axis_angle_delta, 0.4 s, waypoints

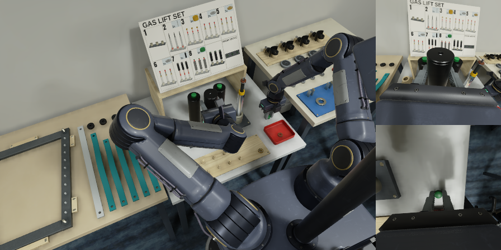R 505 -278 14, 0 0 -100, 0 -100 0, 19. L 479 57 311, 95 -14 -29, -14 -99 0, 50. Base. Camera -94 349 1051, 56 -19 -81, -39 -92 -5

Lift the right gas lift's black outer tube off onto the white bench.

right position: 0.0 0.1 -0.1; gripper: 0.0
left position: 0.7 10.7 -12.6; rotation: -0.02 0.07 1.00 5.3; gripper: 3.9
base: 0.0 0.0 0.0
